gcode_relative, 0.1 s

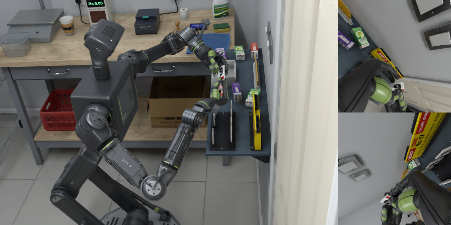R 477 101 235, 4 84 54, 62 40 -68, 0, tips 15 38 124, 24 51 126, 6 54 126, -10 43 56, -22 42 50. L 469 152 259, 42 -90 -12, -66 -40 64, 22, tips 15 -28 124, 24 -66 125, 6 -65 126, -10 -40 66, -21 -39 60. Base. Camera 707 -1403 1188, -24 78 -58, 97 22 -10

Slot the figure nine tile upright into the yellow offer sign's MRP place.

T2 G91 G1 X0.9 Y-0.1 Z-0.5 A0.0 B0.0 C0.0 S12.9
